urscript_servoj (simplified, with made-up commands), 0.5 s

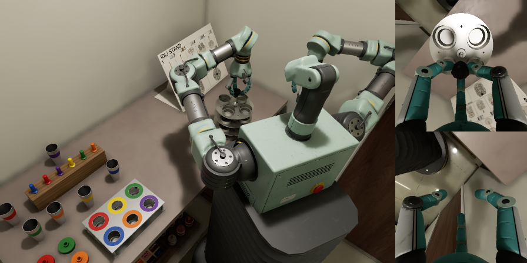R joints 133 68 -116 129 -106 111 -105, 345 -329 215, -1 0 -100, 58 -81 0, 61, tips 0 -39 147, 33 19 147, -33 19 147. L joints 95 -1 -75 81 -137 133 140, 471 -84 211, 0 0 -100, -27 96 0, 29, tips 0 22 146, 21 -12 146, -19 -11 147. Torso joints 354. Base. Camera -360 479 969, 63 -30 -72, -39 -92 4
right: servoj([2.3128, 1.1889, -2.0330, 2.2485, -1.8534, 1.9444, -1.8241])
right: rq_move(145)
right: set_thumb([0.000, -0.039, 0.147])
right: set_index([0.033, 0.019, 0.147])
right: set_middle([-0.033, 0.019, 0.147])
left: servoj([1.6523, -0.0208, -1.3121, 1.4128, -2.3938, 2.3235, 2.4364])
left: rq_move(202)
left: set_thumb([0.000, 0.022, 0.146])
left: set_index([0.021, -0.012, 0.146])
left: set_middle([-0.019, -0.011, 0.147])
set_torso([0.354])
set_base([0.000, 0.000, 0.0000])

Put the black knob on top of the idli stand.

right: rq_move(144)
left: servoj([1.6158, 0.0060, -1.3029, 1.4965, -2.4027, 2.3240, 2.4881])
left: rq_move(230)
left: set_thumb([0.000, 0.013, 0.143])
left: set_index([0.010, -0.006, 0.142])
left: set_middle([-0.007, -0.004, 0.142])
set_base([0.000, 0.000, 0.0002])
